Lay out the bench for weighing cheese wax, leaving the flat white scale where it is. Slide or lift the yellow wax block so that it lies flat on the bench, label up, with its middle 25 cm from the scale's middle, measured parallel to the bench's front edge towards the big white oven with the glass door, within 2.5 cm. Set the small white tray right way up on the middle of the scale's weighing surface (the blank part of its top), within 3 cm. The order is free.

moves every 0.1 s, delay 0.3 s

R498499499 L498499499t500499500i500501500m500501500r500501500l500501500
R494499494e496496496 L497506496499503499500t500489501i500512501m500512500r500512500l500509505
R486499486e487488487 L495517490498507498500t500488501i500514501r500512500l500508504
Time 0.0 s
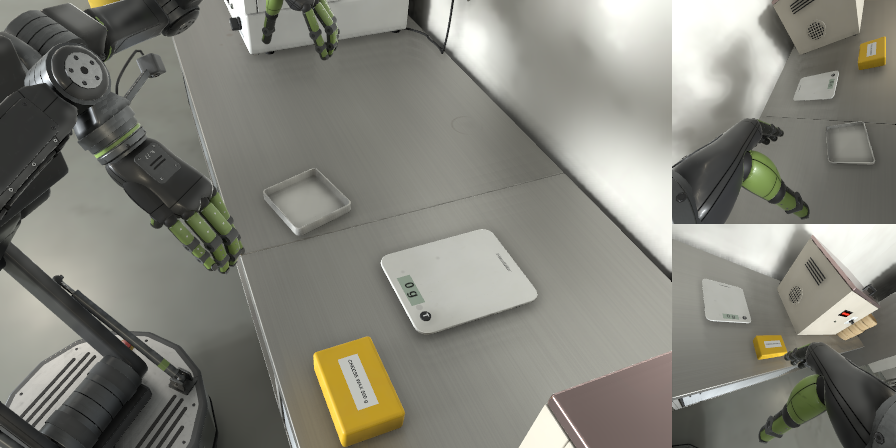C546 R456627364500600499590500457096t515488623i521606624m504606625r487607622l472604602e405586304 L482618472501600499410501543096t515512623i521394624m504394625r487393622l472396602e417623515

R478498477e480489478 L492528484497512496500t500486501i500513500m500512500r500512500
R472498469 L490536479496515495500t500487500i500512500m500512500r500512500l501511503
R468499465 L489540477495517495500t500488500i500512500m500512500r500512500l500513502
R467499464 L490542478495517495500t500488500i500512500m500512500r500512500l500512501
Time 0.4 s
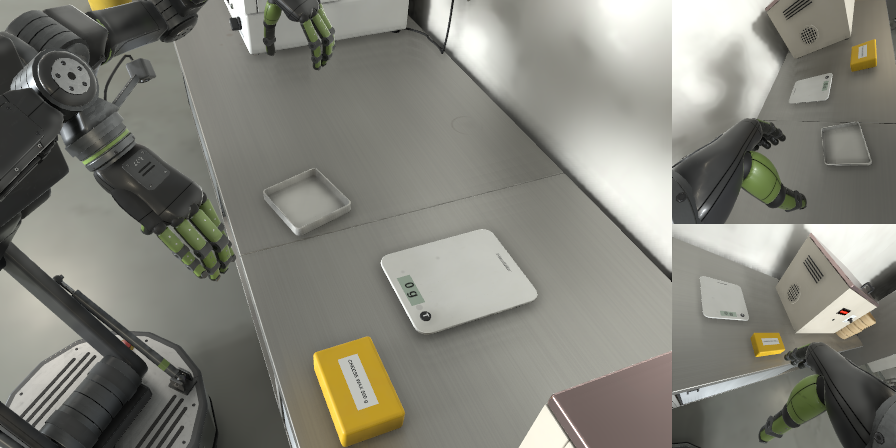C546 R453627360500600499590499457096t515488623i521606624m504606625r487607622l472604602e403584301 L481624469503600497413504549080t515501624i521407625m504405625r487404622l472404607e415626515

R467499464 L491544480495517495500t500489500i500512500m500512500r500512500l500508499
R467499464 L492545482495517495500t500490500i500511500m500512500r500512500l500508499
R468499466 L492545485495517495500t500491500i500505500m500505500r500505500l500503500
R471500468 L494545489495517495500t500498500i500503500m500505500r500505500l500505500e480523489
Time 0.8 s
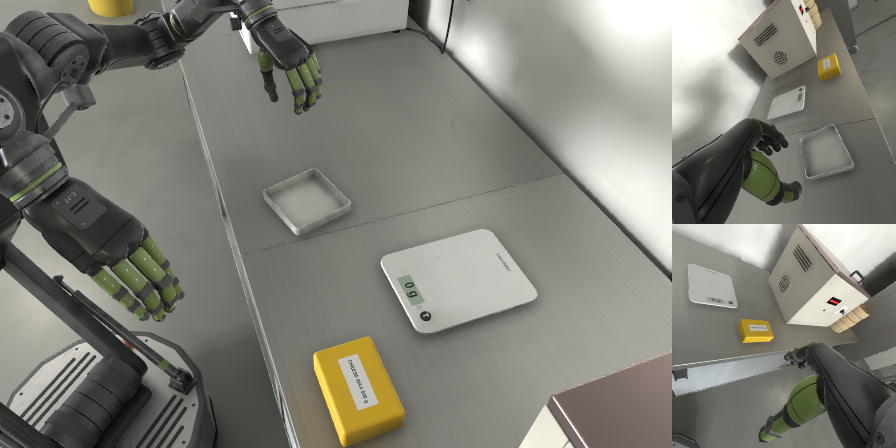C546 R439627345501600500590499457096t515488623i521606624m504606625r487607622l472604602e390584286 L478642459509599490429514569051t515486624i521422625m504419625r488419622l473420610e407641513

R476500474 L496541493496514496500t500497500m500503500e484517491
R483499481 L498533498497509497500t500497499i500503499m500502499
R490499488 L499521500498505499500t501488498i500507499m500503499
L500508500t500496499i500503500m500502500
